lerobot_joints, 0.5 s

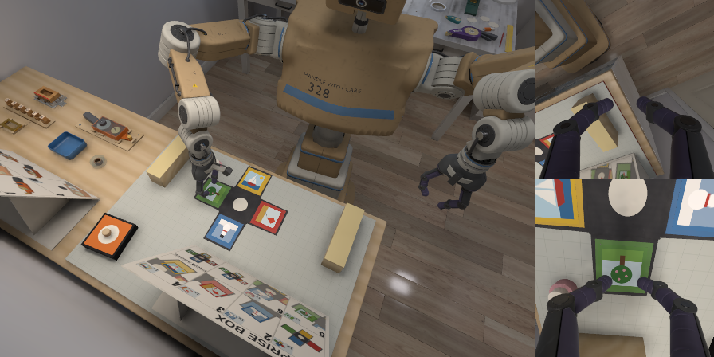R joints 113 31 -119 86 -74 19 147, 451 -300 57, 0 0 -100, 100 -7 0, 31, tips 0 -24 146, 0 23 147. L joints 149 33 -129 105 -75 42 32, 371 298 218, 1 0 -100, 50 86 0, 28, tips 0 23 146, 0 -22 147. Torso joints 456. Base. Camera 835 12 831, -52 -16 -84, -33 94 2
{"right_j1.pos": 113.3, "right_j2.pos": 31.4, "right_j3.pos": -118.7, "right_j4.pos": 85.8, "right_j5.pos": -73.8, "right_j6.pos": 19.2, "right_j7.pos": 146.6, "right_grip.pos": 24, "right_thumb_x.pos": 0.0, "right_thumb_y.pos": -23.8, "right_thumb_z.pos": 146.2, "right_index_x.pos": 0.0, "right_index_y.pos": 23.3, "right_index_z.pos": 146.6, "left_j1.pos": 148.7, "left_j2.pos": 32.7, "left_j3.pos": -129.5, "left_j4.pos": 105.4, "left_j5.pos": -74.7, "left_j6.pos": 42.3, "left_j7.pos": 31.8, "left_grip.pos": 23, "left_thumb_x.pos": 0.0, "left_thumb_y.pos": 23.1, "left_thumb_z.pos": 146.2, "left_index_x.pos": 0.0, "left_index_y.pos": -22.0, "left_index_z.pos": 146.6, "t1.pos": 456.5, "forward.pos": 0.0, "left.pos": 0.0, "turn_left.pos": 0.0}

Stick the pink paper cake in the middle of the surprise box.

{"right_j1.pos": 122.6, "right_j2.pos": 31.9, "right_j3.pos": -123.8, "right_j4.pos": 90.5, "right_j5.pos": -72.8, "right_j6.pos": 25.4, "right_j7.pos": 138.2, "right_grip.pos": 35, "right_thumb_x.pos": 0.0, "right_thumb_y.pos": -31.6, "right_thumb_z.pos": 145.9, "right_index_x.pos": 0.0, "right_index_y.pos": 31.1, "right_index_z.pos": 146.6, "left_j1.pos": 140.1, "left_j2.pos": 37.5, "left_j3.pos": -121.0, "left_j4.pos": 101.4, "left_j5.pos": -69.1, "left_j6.pos": 42.5, "left_j7.pos": 59.7, "left_grip.pos": 23, "left_thumb_x.pos": 0.0, "left_thumb_y.pos": 23.0, "left_thumb_z.pos": 146.2, "left_index_x.pos": 0.0, "left_index_y.pos": -21.9, "left_index_z.pos": 146.6, "t1.pos": 457.4, "forward.pos": 0.0, "left.pos": 0.0, "turn_left.pos": 0.0}
